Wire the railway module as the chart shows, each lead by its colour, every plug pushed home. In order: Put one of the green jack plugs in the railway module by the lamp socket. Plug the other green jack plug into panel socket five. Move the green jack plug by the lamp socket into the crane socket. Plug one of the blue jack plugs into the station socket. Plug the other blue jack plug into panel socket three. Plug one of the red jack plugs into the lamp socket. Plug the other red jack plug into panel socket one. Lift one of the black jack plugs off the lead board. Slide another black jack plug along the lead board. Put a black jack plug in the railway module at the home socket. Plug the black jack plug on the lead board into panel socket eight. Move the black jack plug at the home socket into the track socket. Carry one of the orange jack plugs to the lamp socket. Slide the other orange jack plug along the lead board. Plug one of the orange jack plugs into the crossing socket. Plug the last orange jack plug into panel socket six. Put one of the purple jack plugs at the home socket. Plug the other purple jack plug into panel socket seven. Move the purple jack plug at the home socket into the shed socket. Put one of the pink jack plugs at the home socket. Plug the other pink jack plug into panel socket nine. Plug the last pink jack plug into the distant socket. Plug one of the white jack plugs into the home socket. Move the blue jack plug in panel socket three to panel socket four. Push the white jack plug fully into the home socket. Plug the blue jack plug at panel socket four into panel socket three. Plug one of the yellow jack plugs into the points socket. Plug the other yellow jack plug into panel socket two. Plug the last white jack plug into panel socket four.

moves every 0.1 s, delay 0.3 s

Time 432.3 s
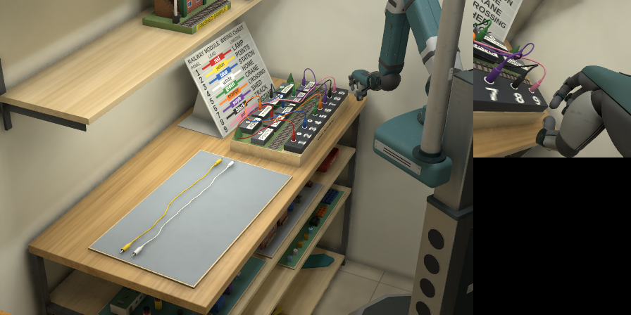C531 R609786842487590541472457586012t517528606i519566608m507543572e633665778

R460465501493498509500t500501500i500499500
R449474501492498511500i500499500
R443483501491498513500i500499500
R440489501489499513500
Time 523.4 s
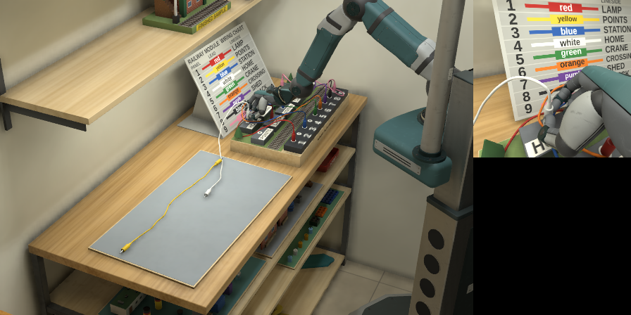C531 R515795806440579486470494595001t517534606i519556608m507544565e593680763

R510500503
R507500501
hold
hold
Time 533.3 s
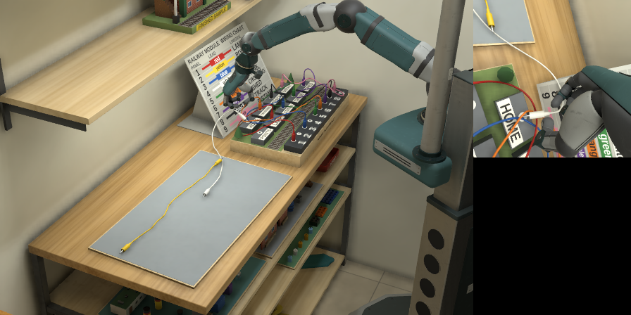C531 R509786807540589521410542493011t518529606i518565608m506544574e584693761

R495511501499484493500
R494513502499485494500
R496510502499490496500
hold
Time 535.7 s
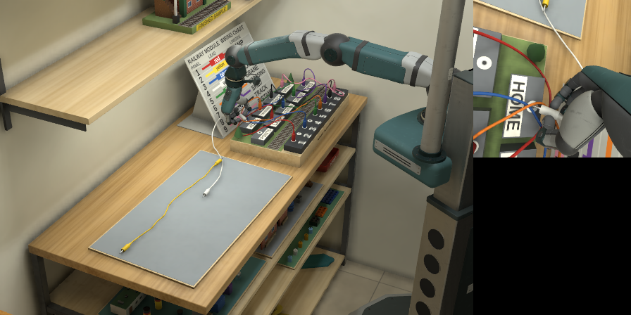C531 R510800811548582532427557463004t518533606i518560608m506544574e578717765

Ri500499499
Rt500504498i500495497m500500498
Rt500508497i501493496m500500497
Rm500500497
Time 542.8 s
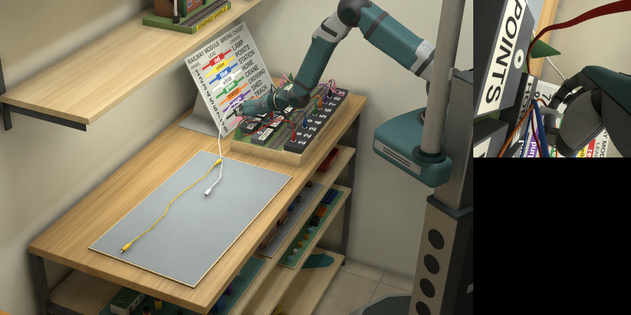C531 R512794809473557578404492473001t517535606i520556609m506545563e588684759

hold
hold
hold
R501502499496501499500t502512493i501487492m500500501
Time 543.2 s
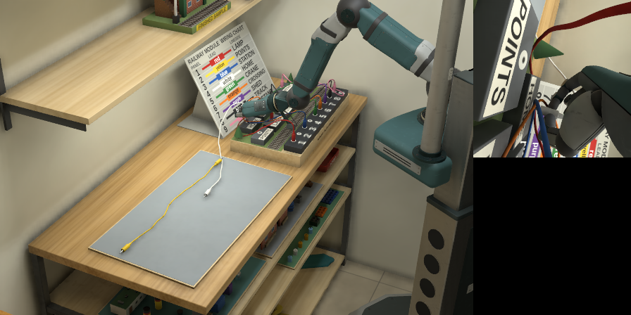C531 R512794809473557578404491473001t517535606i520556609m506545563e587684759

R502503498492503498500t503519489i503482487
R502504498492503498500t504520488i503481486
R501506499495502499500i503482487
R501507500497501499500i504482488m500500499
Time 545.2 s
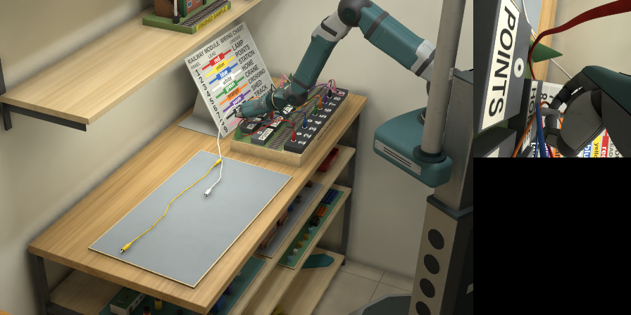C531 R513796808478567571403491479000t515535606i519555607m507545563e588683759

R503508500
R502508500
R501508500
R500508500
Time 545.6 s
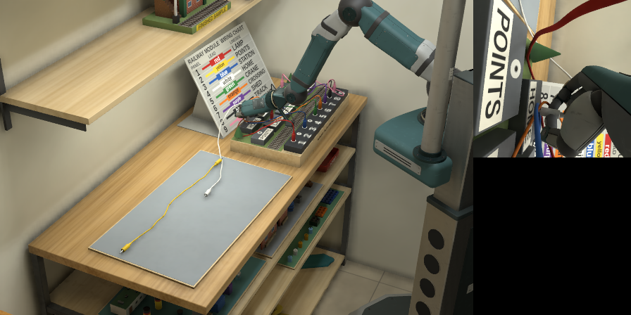C531 R513796808479568570402491480000t515535606i519555607m507545563e588683759

hold
R500509499
R500509498
R501509498
R502509499
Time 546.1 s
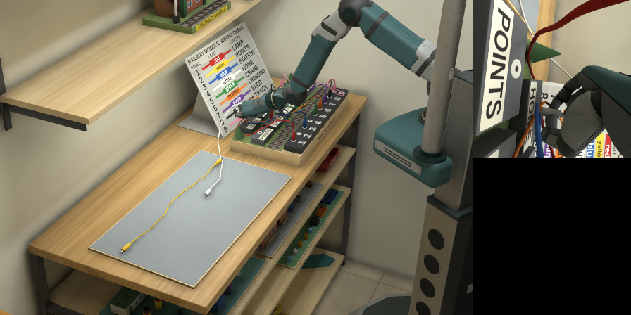C531 R513797808479568570402490480000t515535606i519555607m507545563e588683759

R503509500
hold
R502510500
hold
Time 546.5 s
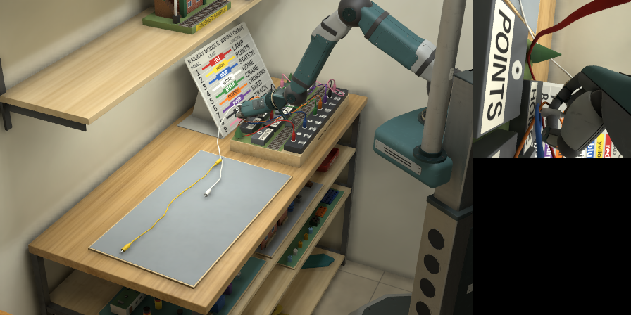C531 R513797808479568570402490480000t514535606i519555607m507545563e588684759

R501507500
R500505499
hold
hold
R501505500
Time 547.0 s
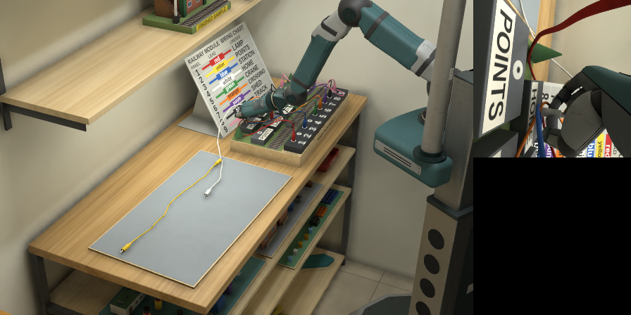C531 R513797808479569570402490480000t514535606i519555607m507545563e588683759

hold
hold
hold
hold
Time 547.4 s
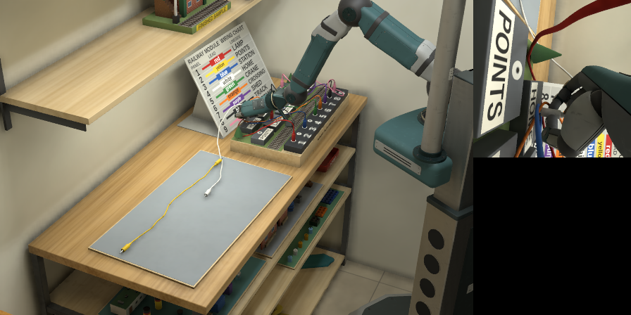C531 R513797808479569570402491480000t515535606i519555607m507545563e588683759

R501503500t505519488
R501502500t505516491i503485491m500500501
R501501500t504506498i501496496m500499506
Rt503496501i499507500m500499509
R500501500t502494500i498510500m500501507
R500500499t502493500i499510500m500500508
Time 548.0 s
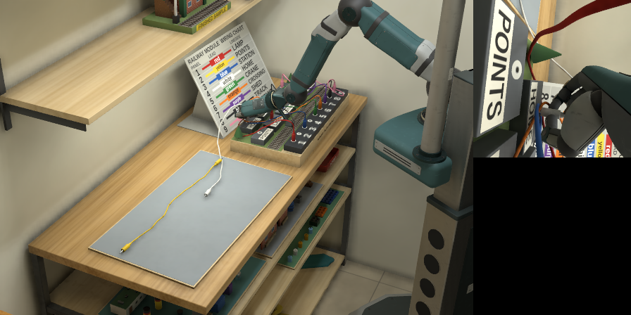C531 R513797808479569570402491480000t515535606i519555607m507545563e588683759

R500495496i499505500
R502489492499499500500t500499500m499500506
R503485489498500501500i500500501
R506484489495502502500m499500500
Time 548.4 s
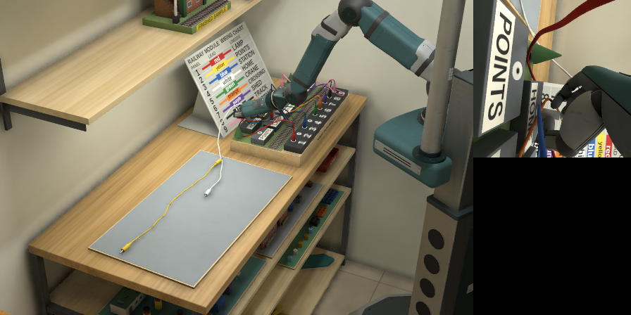C531 R513797807479569570402491480011t518529606i518565607m507544572e588682758

R511482491488508505500m500500498
R515480493481513508500i500499500
R516482495478516510500
R514485497478516510500
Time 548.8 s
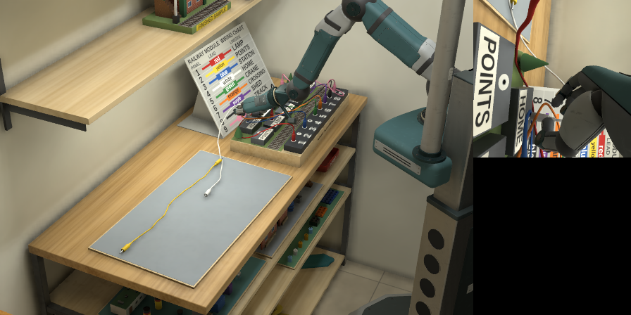C531 R515791803479572566402488482011t517529606i518566608m506544576e592675755

R510490500478517510500
R507494502478518510500
R505498504478518510500
R504499505478519510500
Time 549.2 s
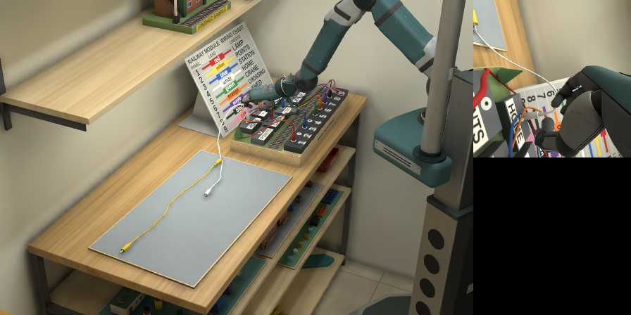C531 R521784800480587546404473511011t517529606i518565608m506544574e598668754

R503499506478519511500
R503500506478519511500
R503501506478520511500
R503501507478520511500
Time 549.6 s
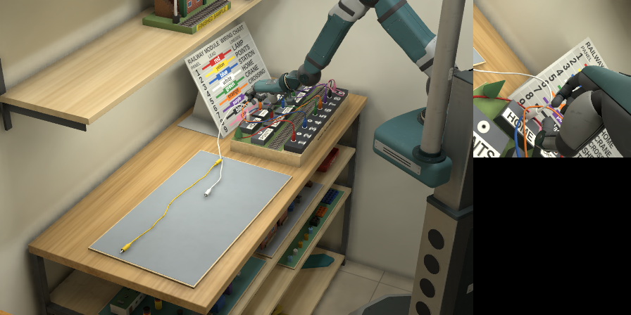C531 R523783801476594522416468545011t517529606i518565608m506544574e600667755

R502502507479520511500
R501502507480519511500
R501504508482518510500
R501507510484516509500
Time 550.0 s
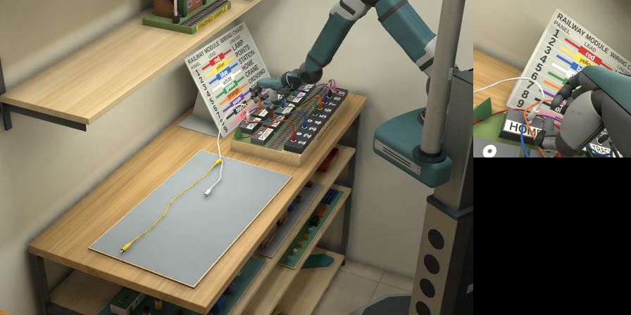C531 R523784803461592498442477578011t517529606i518565608m506544574e601668757

R499511512487514508500
R497512514490511506500
R498509510494507504500
hold
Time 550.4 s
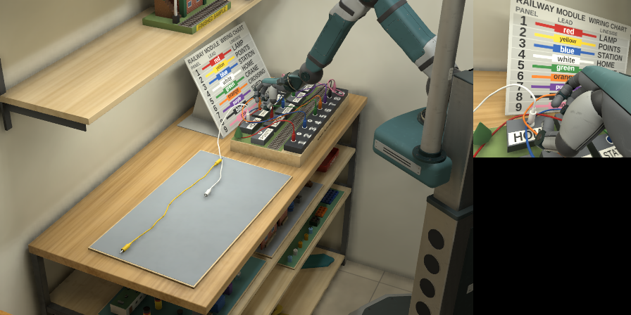C531 R523786805449585489462490592011t517529606i518565608m506544574e600671760

R501500501
hold
Rt499494501i499506500
R498503499502498500500
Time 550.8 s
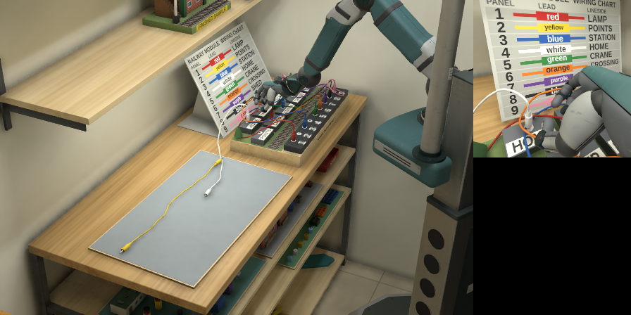C531 R522788808444582487470495595011t517529606i518565608m506544574e598673762

R497507498504497500500t499495500
R496509498505496501500
R495509498506496501500
R495509497506496501500
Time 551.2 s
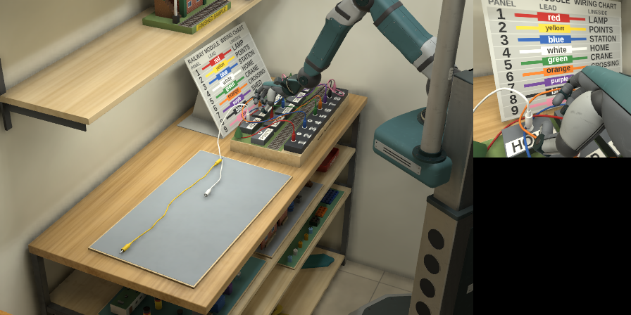C531 R521790808444582488468492594019t517523607i517571608m506544574e597674762

R495509497506496501500
R496510497505496501500
R496509497505497501500
R498505498503498501500
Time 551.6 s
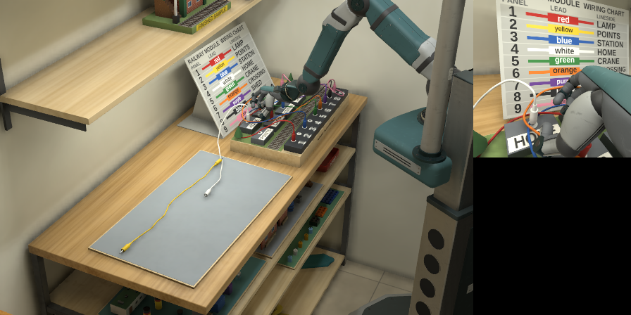C531 R519793807444582492463484592020t516523606i517571608m506544574e595678763

R499501499
hold
hold
R498501501496503501500t501505500i501495500
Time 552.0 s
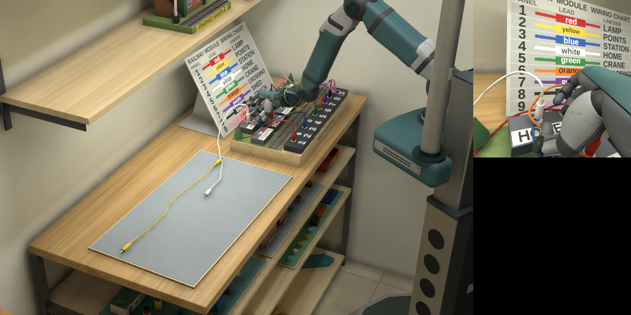C531 R518796806443582494460479589020t516523606i517571608m506544574e593681764

R497502501491505502500
R496502501489507502500i501495500
R496502500489507502500
R495503500492505502500t500501500
R494503499495503501500t500501500
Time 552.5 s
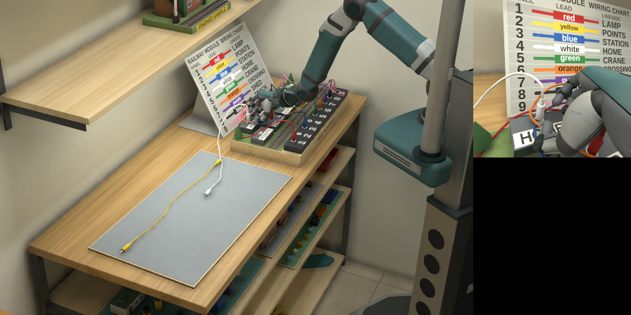C531 R517796807441580490465486593014t517527607i518567608m506544574e593681764

R494504499t500500499i500496498m500500499
R494503498500499500500t500501500i499499500m501500500
R496502499m500500501
Rm500500501
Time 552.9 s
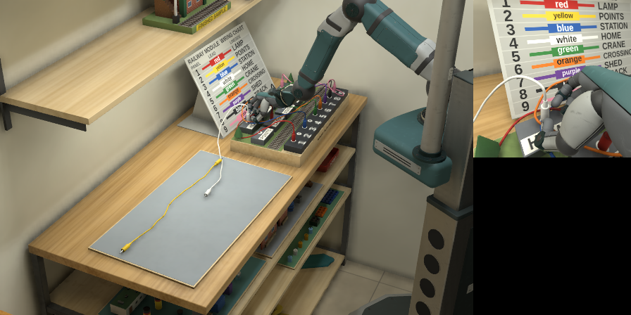C531 R514797806439578485471495596011t517528606i518565608m506544574e591683764

R500500500i500501500
hold
Rt501505500i501495500
Rt500505500
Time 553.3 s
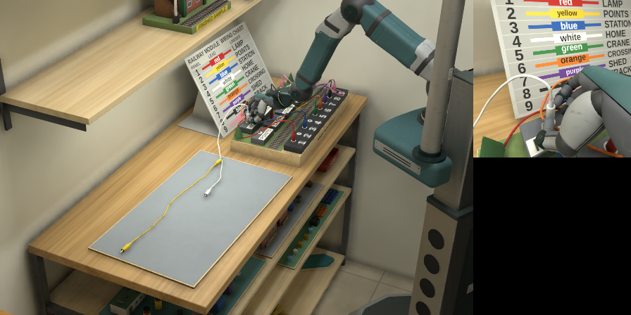C531 R513798806439578485470495595010t517529607i518565608m506544574e591683764

Rt500504500i500495500
Rt500502500i500495500
Rt500499500i500495500
Rt500496500i501495500
Rt500501498i501497498m500500499
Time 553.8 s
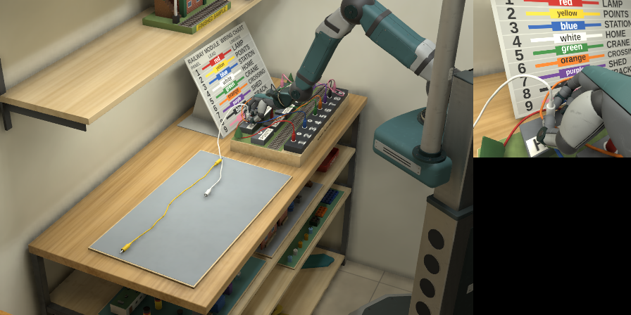C531 R513798806439578485470495595003t517534607i518559608m506544574e591683763

Rt501507497i501494496m500500497
Rt501510496i501493495
Ri501493496m500500497
Rm500500497
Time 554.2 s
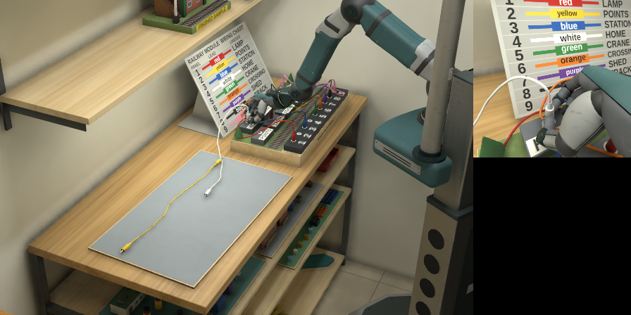C531 R513798806439578485470495595002t518533606i519556608m506544573e591683764

R500498500m500500497
R500496500t501509496i502492496m500500497
R500494500
R500493500m500500497
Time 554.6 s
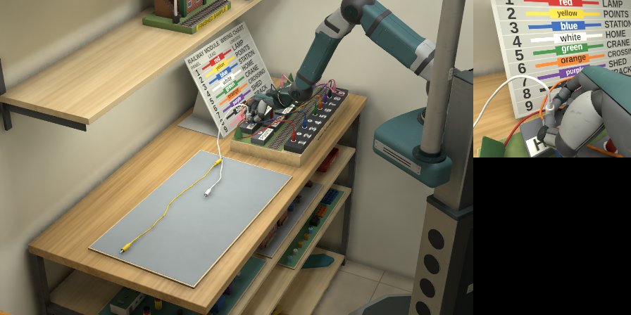C531 R513798806439578485470495595001t518534607i519556608m506544569e591683763

R500493500
R500496500i501491495m500500497
R500496500
R500496500
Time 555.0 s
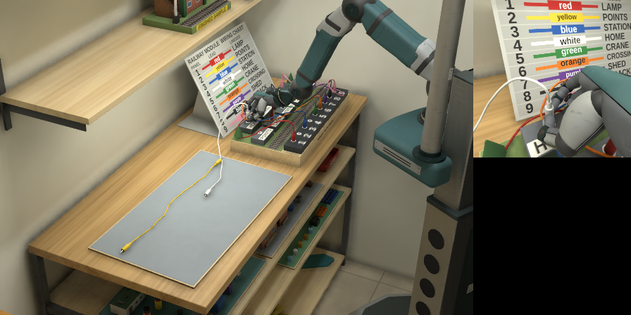C531 R513795806439578485470495595001t518534607i520556608m506544566e592682763

R500497500m500501498
hold
R500499500
hold
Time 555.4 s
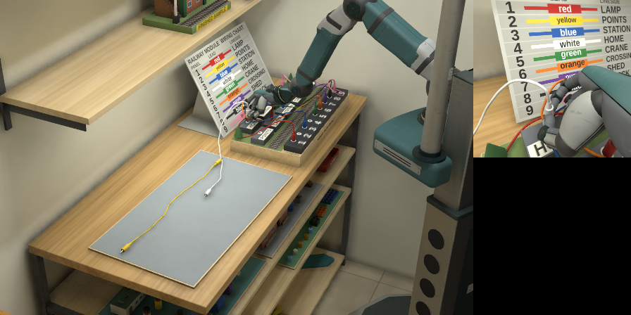C531 R513794806439578485470495595001t518534607i521556608m506544564e592680762

hold
R497500499
R494501498500499500500
R495503498
R498504499
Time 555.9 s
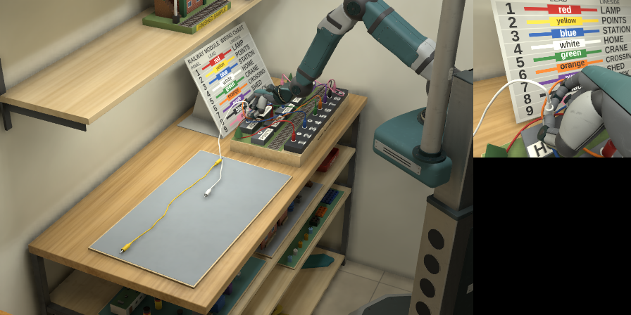C531 R512794805439578485470495595001t518534607i521556608m506545563e592680762

R502504501
R504503502500501500500
R506501503
R507500503500501500500
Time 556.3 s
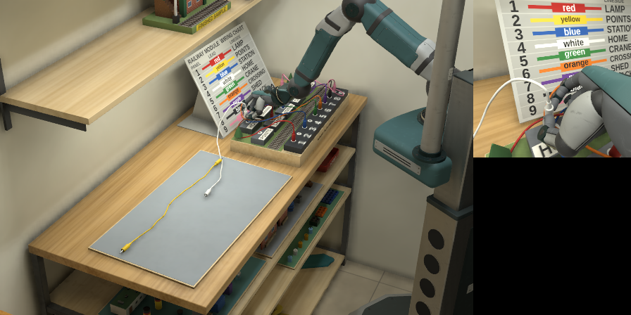C531 R512795805439578485470495595001t518534607i521556608m506545563e591682762

R508500503500501500500
R508500503500501500500
R508500503500502500500
R509500504
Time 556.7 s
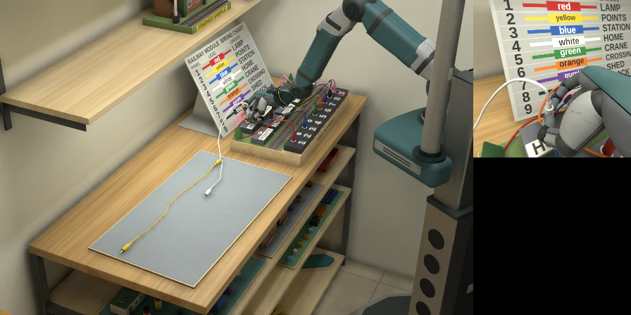C531 R515796807439578486471495596001t518534607i521556608m506545563e592681763

R509500504
R507500503500501500500
R505500502500501500500
R504500501
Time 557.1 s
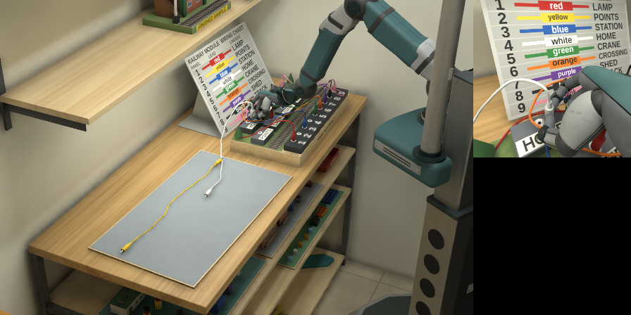C531 R518796808439578487473495596001t518534607i521556608m506545563e593680764

R499500500
R495500498500499500500
R493500497
R493500497500499500500
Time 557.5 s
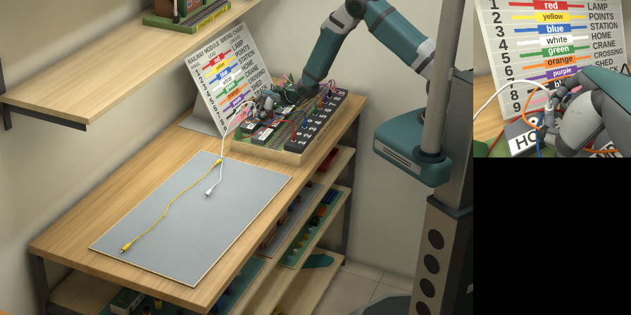C531 R518796808438578487473495596001t518534607i521556608m506545563e594680764

R493499497
R494499498500499500500
R496500498
R496500498
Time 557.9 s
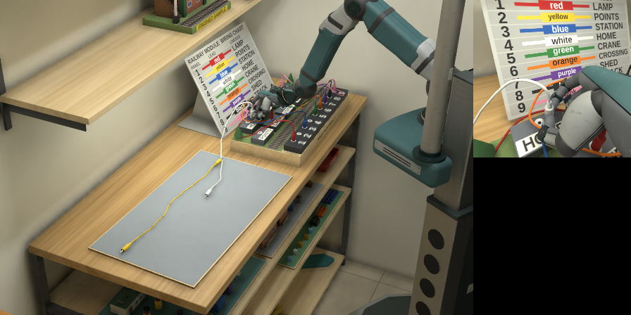C531 R516796807439578486472495596001t518534607i521556608m506545563e593681764

R496500498500499500500
R496500498
R496500498
R496501498
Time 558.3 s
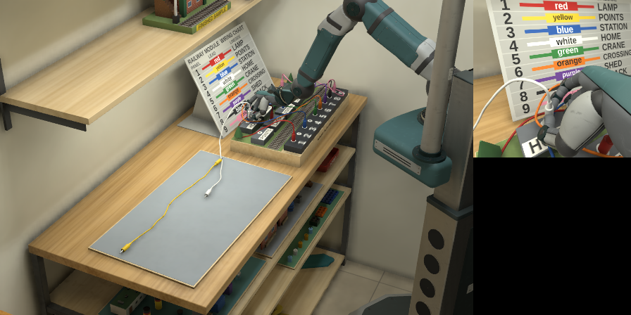C531 R514796806439578485471495596001t518534607i521556608m506545563e592681763

hold
R499500499500500500500
hold
hold
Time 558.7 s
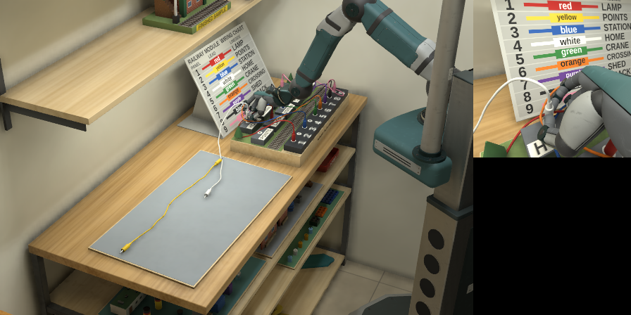C531 R513796806439578485470495595001t518534607i521556608m506545563e592682763

R502499501499501501500
R503499502499502501500
R503501501
R501503500
R500504500
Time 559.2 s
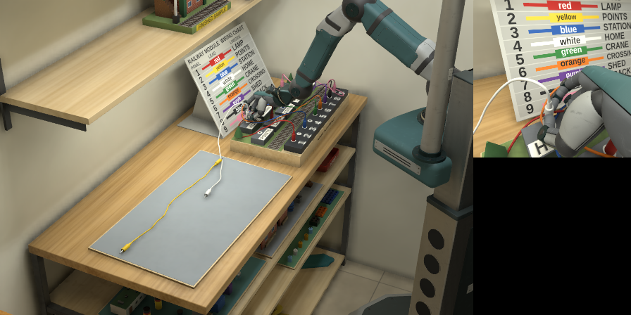C531 R513796806438577485472496596001t518534607i521556608m506545563e592682763

R500503500
hold
hold
hold
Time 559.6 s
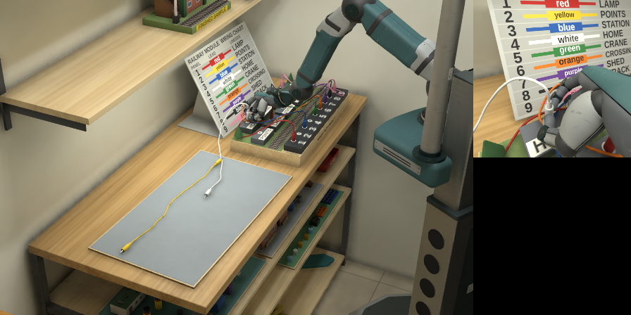C531 R514797806438577485472496596001t518534607i521556608m506545563e591682763

R500501501t501514492i500487492m500500501
R500502501t502520488i502482487
Rt502521488
Ri502481487
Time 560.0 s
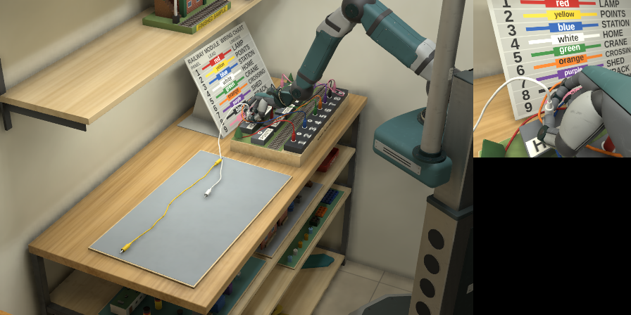C531 R514797806438577485472496596001t518534607i521556608m506545563e591682763

R501503500t502521487m500500499
R501505500
R500506500
R500506499
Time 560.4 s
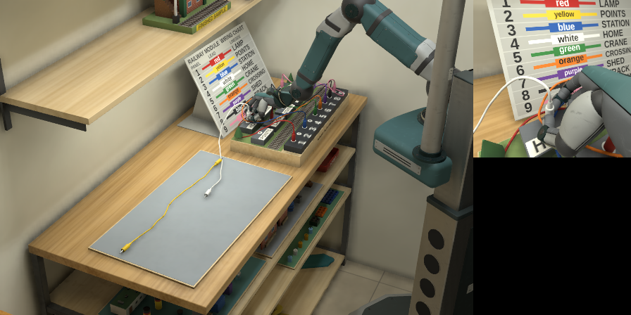C531 R513797806438577485472496596002t518534607i519556608m506545563e591683763

R501503499
R501501500
hold
hold
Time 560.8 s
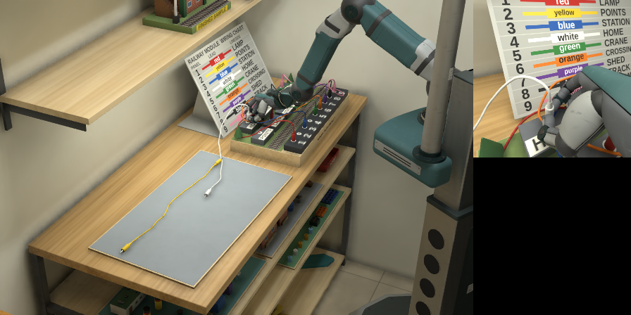C531 R514798806438577485472496596001t518534607i519556608m506545563e591683764

R500500500t502519488i503483488m500500501
Rt501510495i501493494m500499505
Rt500500499i499505498m500498508
R501498500t500495499i499509499m500500506
R504494501t499494500i499510500m500500504
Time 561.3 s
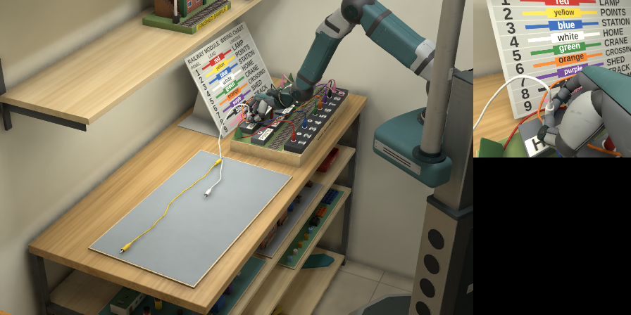C531 R514798806438577485472496596001t518534607i519556609m506545563e591683764

R507489502500501500500i499506501m500500502
R508487503m500500504
R510486503500502500500i500499500
R515480504500503500500i500499500
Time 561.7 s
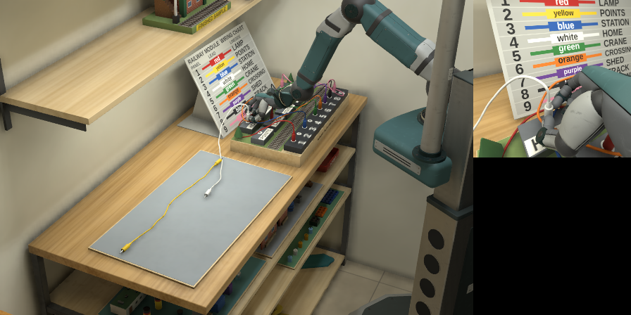C531 R515797806438577485472496596010t518529606i518565607m506543571e592681763

R521473506500503500500t500501500
R525468507500504500500
R525469507500504500500
R516480505
